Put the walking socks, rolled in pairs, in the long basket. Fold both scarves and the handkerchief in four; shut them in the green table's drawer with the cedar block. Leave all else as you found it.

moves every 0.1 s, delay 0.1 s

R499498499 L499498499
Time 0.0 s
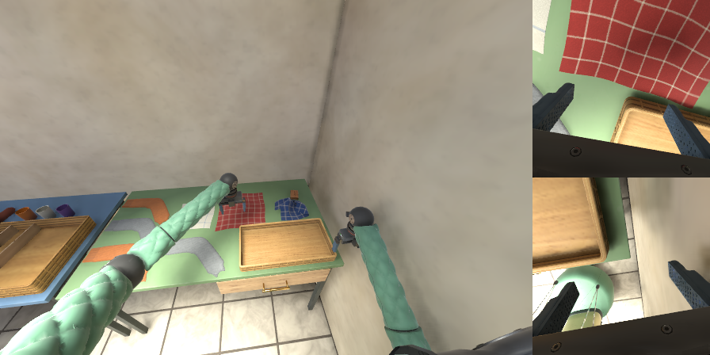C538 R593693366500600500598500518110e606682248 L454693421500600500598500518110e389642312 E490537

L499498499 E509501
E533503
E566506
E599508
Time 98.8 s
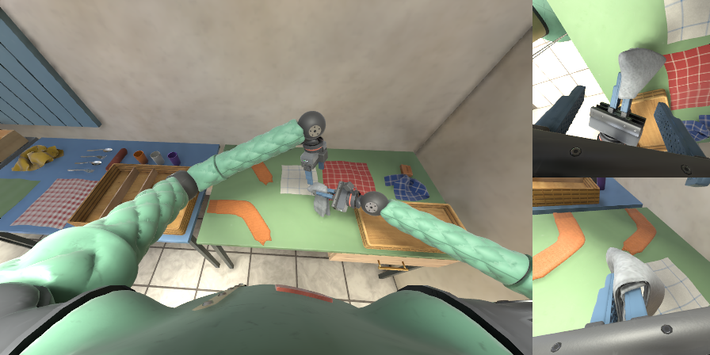C552 R556665360426544552536461585009e680612241 L549640361525595481560501580085e421633342 E500552

R500499501511491482500e505487520
R500498501513490481500e504486520
R500499501516489480500e504486519
R500498501518488478500e504486519
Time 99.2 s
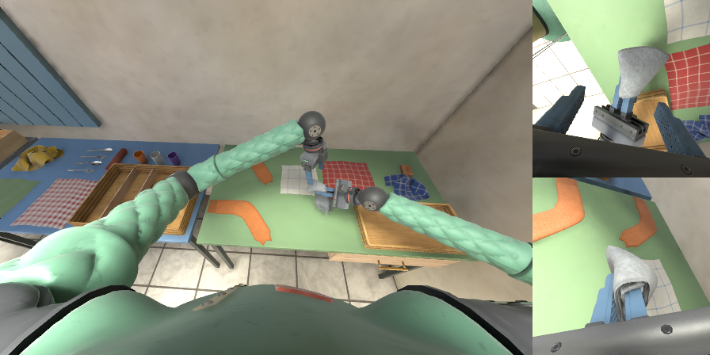C552 R557665361433554551508437577009e683605249 L549640361525595481559501580085e421633342 E500552

R500497501520487478500e504487518
R500497500522487479500e503487516
R500496500523486480500e503487514
R499495499523486481500e502489511
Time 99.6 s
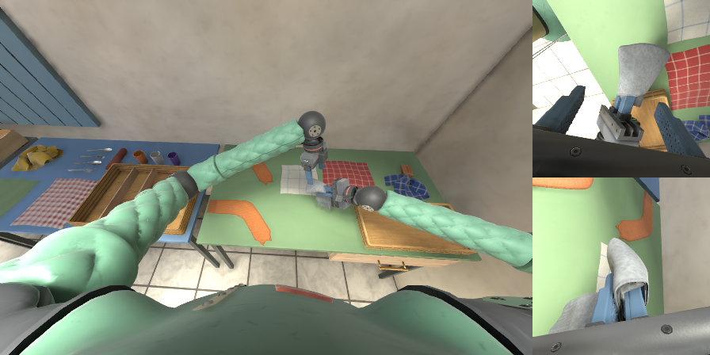C552 R557664362440557557472419551009e684599254 L549640361525595481560501580085e421633342 E500552

R498496499522486484500e502491509
R497495498522486486500e502491508
R497495498522487488500e502492506
R497496497520487489500e501494505
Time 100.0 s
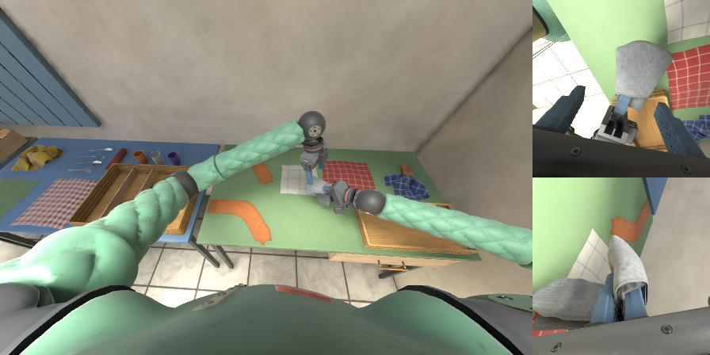C552 R557663362440551562449416521009e685596256 L549640361525595481559501580085e421633342 E500552

R497496496519488491497e501496502
R496496495517488494500e501498500
R496496494515489495500e500500499
R497498494513490496500e499503497
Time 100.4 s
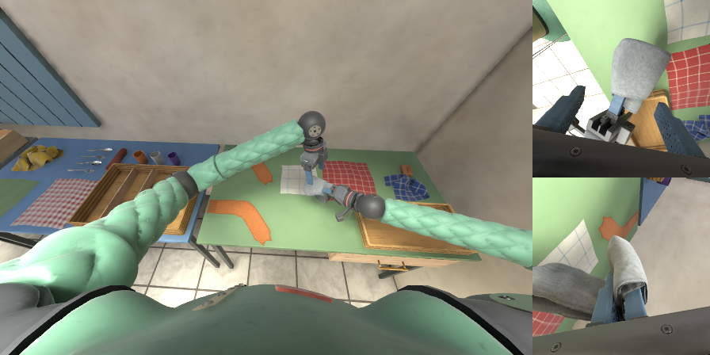C552 R555662360434541563438423485008e686594255 L549640361525595481559501580085e421633342 E500552

R497498494511491497500e499505496
R497498495509492498500e498508495
R497498495508493499500e498509494
R498498495507494499500e498507495
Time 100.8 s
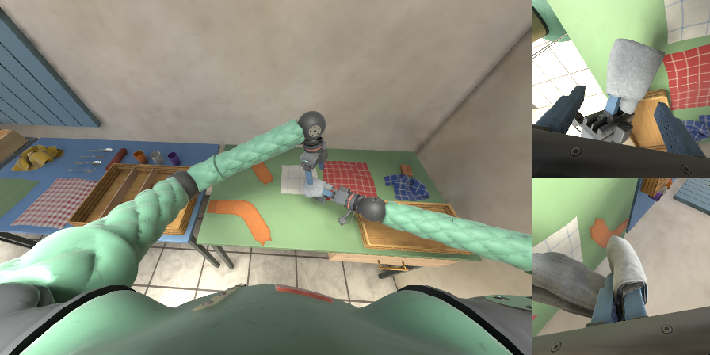C552 R555662358428534560439428467008e686596252 L549640361525595481559500580085e421633342 E500552

R498499496505495499500e498508495
R498499497504496499500
R498499497503497500500
R499499497502498500500
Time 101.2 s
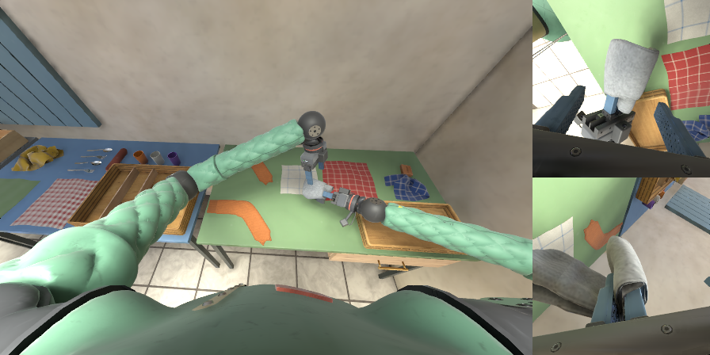C552 R554662357424532557440431459008e685599250 L549640361525595481559501580085e421633342 E500552

R499499497502499500500
hold
R499499498501499500500
R499498499
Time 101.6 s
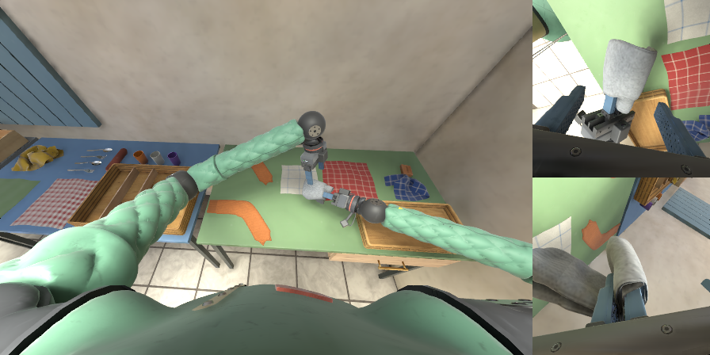C552 R554662357424531557441432457008e685600248 L549640361525595481559501580085e421633342 E500552

hold
hold
hold
hold
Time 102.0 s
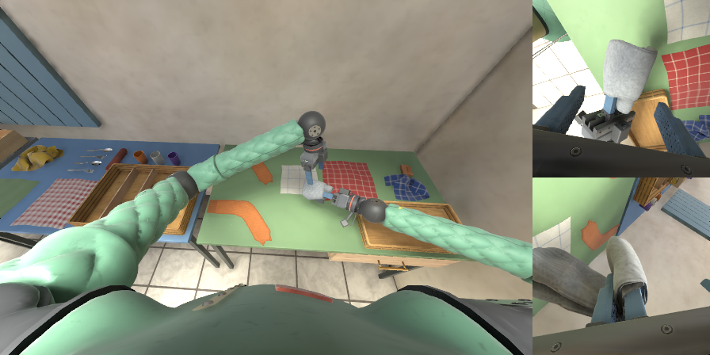C552 R554662357423531557441432457008e685600248 L549640361525595481559501580085e421633342 E500552

hold
hold
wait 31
R499499499502500498500
R500499499505499496500
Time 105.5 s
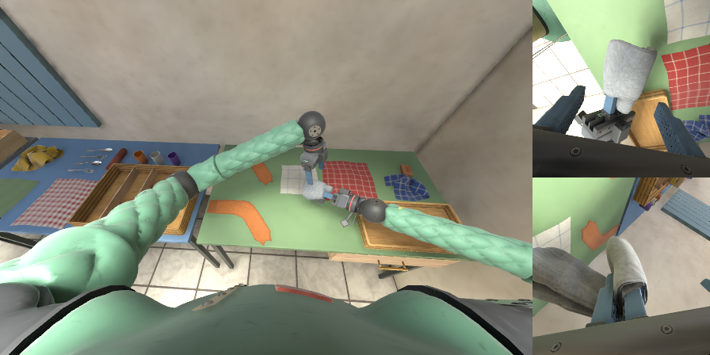C552 R554662357424531557440432457008e685600248 L549640361525595481559501580085e421633342 E500552

R500498499508499494500
R500498499509499492500
R500499499511499491500
R500498500512499490500
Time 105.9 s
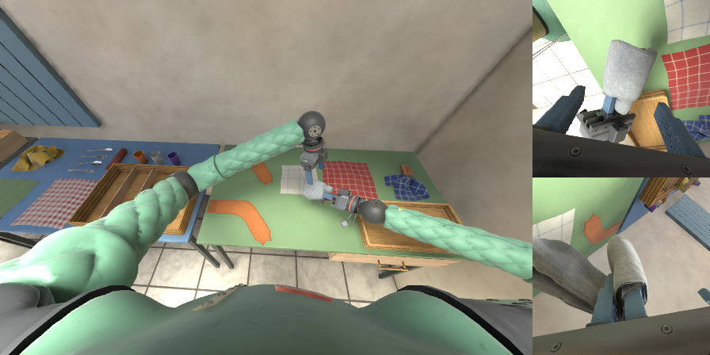C552 R555662357426532559435443449008e685599248 L549640361525595481559501580085e421633342 E500552

R499499499513498490500
R500498499513498490500
R500499499513499490500
R500498499513499489500
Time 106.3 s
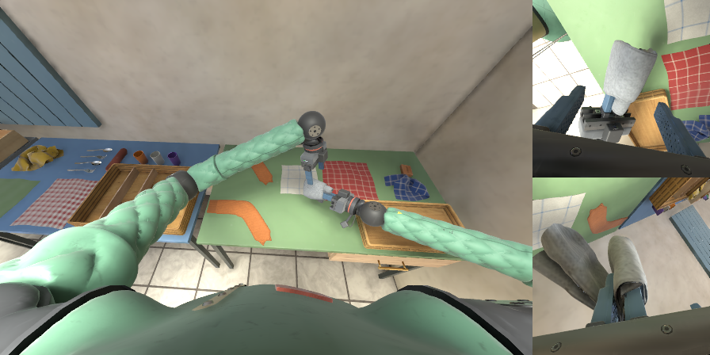C552 R555662357429531563430464439008e685600247 L549640361525595481559501580085e421633342 E500552

R500498499513499489500
R500498500513498490500
R500499499512498490500
R500498499512499490500
